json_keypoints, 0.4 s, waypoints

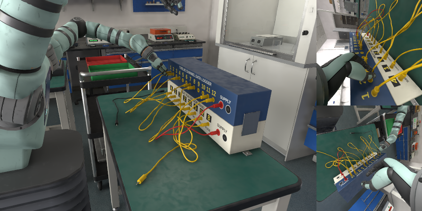R 503 -97 452, 46 -38 -80, 0 90 -43, 9, tips 13 24 104, 13 54 105, 5 37 63. L 617 276 159, 63 3 -77, -11 99 -5, 0, tips 13 -33 105, 13 -46 106, 5 -37 54. Base. Camera 218 -733 458, 31 87 -39, 94 -34 -1
{"right": {"points": [447.9, -51.4, 548.8, 502.5, -110.4, 458.6, 502.5, -84.6, 446.2], "thumb": [12.8, 24.2, 104.2], "index": [13.2, 54.2, 105.3], "middle": [5.0, 36.6, 62.7]}, "left": {"points": [540.8, 272.5, 251.7, 615.4, 286.4, 158.2, 617.7, 266.5, 159.2], "thumb": [12.6, -33.1, 104.7], "index": [13.5, -45.8, 106.1], "middle": [5.4, -36.6, 54.2]}, "base": [0.0, 0.0, 0.000]}

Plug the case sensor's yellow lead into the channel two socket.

{"right": {"points": [448.9, -51.7, 548.4, 503.6, -110.7, 458.2, 503.5, -84.7, 445.8], "thumb": [13.2, 24.2, 104.2], "index": [12.4, 55.2, 105.4], "middle": [4.9, 36.6, 62.8]}, "left": {"points": [553.1, 273.2, 250.5, 627.8, 287.2, 157.1, 630.1, 267.3, 158.1], "thumb": [13.3, -45.5, 100.7], "index": [15.4, -33.2, 101.1], "middle": [5.4, -37.6, 53.4]}, "base": [0.0, 0.1, 0.000]}
